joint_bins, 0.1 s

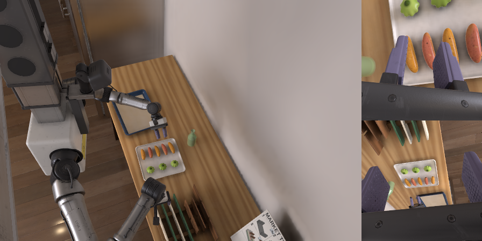R joints 68 74 -57 127 93 -98 133, 395 -347 1278, 5 7 -100, -99 -14 -6, 94. L joints 15 37 -29 97 83 -60 89, 477 187 994, 18 -76 -62, -91 10 -39, 35. Torso joints 548. Base. Camera 361 -870 2579, 12 59 -80, 99 -14 5

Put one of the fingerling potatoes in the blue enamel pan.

128 128 128 128 128 128 128 255 127 126 129 125 126 130 140 94 128 128 128 128
